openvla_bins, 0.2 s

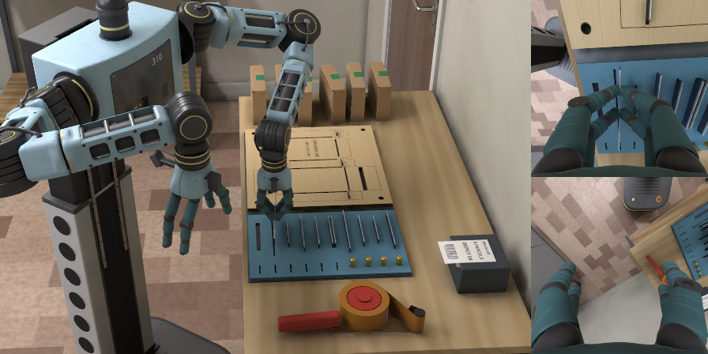R -120 83 1433, 1 82 58, 53 -49 69, 112, tips 19 -66 131, 19 66 131, -19 66 131, -19 -66 131. L 23 84 1967, 2 82 57, 100 0 -3, 0, tips 19 6 130, 19 -6 131, -19 -6 131, -19 6 130. Base. Camera 2056, -2 -82 -57

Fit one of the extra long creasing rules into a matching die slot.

128 128 128 128 128 128 255 128 128 128 128 128 128 128 128 128 128 128 128 138 114 140 128 151 144 0 128 128 128 128 128 128 128 128 128 128 128 128 128 128 128
